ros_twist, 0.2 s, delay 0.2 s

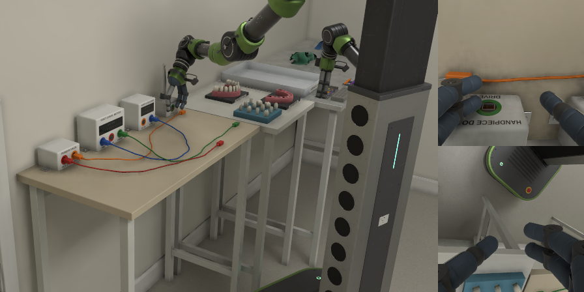R 334 -213 124, -15 29 -94, -69 65 31, 27, tips 0 -22 146, 12 22 147, -12 21 147. L 662 247 49, -1 11 -99, -40 91 11, 59, tips 0 39 145, 12 -38 147, -12 -38 147. Base. Camera -1089 1409 769, 72 -57 -39, -60 -79 5

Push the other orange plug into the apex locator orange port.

right_twist: {linear: {x: 0.000, y: 0.000, z: 0.000}, angular: {x: 0.00, y: 0.00, z: 0.00}}
right_gripper: {position: 0.026}
right_thumb: {thumb_x: 0.000, thumb_y: 0.000, thumb_z: 0.000}
right_index: {index_x: 0.000, index_y: 0.000, index_z: 0.000}
right_middle: {middle_x: 0.000, middle_y: 0.000, middle_z: 0.000}
left_twist: {linear: {x: -0.014, y: -0.003, z: -0.012}, angular: {x: 0.00, y: 0.00, z: 0.00}}
left_gripper: {position: 0.060}
left_thumb: {thumb_x: 0.000, thumb_y: 0.000, thumb_z: 0.000}
left_index: {index_x: 0.000, index_y: 0.000, index_z: 0.000}
left_middle: {middle_x: 0.000, middle_y: 0.000, middle_z: 0.000}
cmd_vel: {linear: {x: 0.000, y: 0.000}, angular: {z: 0.00}}
